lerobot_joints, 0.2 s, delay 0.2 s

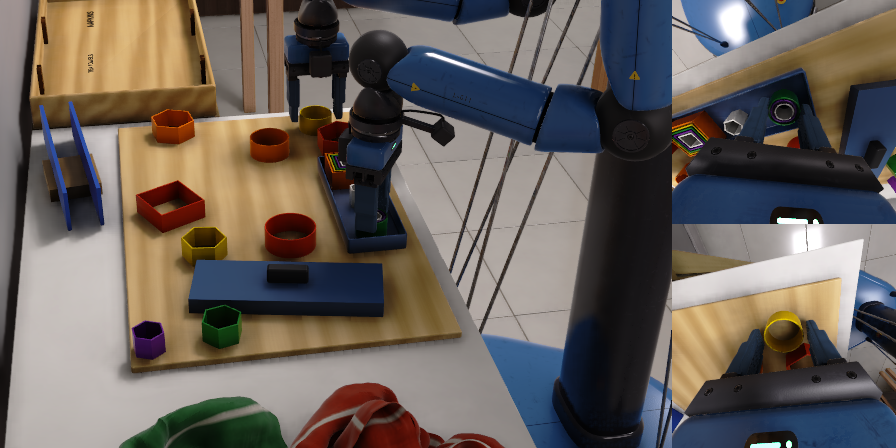R joints 8 -17 116 0 -99 -98, 328 -252 769, 0 0 -100, -100 0 0, 61. L joints -31 -14 114 0 -100 1, 310 77 774, 0 0 -100, 50 86 0, 42. Torso joints 673. Base. Camera 611 1307 1550, -17 -83 -53, -98 19 2
{"right_j1.pos": 8.3, "right_j2.pos": -16.7, "right_j3.pos": 115.8, "right_j4.pos": -0.1, "right_j5.pos": -98.9, "right_j6.pos": -98.5, "right_grip.pos": 65, "left_j1.pos": -31.3, "left_j2.pos": -14.0, "left_j3.pos": 114.4, "left_j4.pos": -0.1, "left_j5.pos": -100.2, "left_j6.pos": 1.0, "left_grip.pos": 45, "t1.pos": 672.9, "forward.pos": 0.0, "left.pos": 0.0, "turn_left.pos": 0.0}

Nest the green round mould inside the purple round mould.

{"right_j1.pos": 8.3, "right_j2.pos": -16.7, "right_j3.pos": 115.9, "right_j4.pos": -0.1, "right_j5.pos": -99.1, "right_j6.pos": -98.5, "right_grip.pos": 51, "left_j1.pos": -31.4, "left_j2.pos": -14.1, "left_j3.pos": 114.5, "left_j4.pos": -0.1, "left_j5.pos": -100.2, "left_j6.pos": 1.2, "left_grip.pos": 61, "t1.pos": 672.7, "forward.pos": 0.0, "left.pos": 0.0, "turn_left.pos": 0.0}
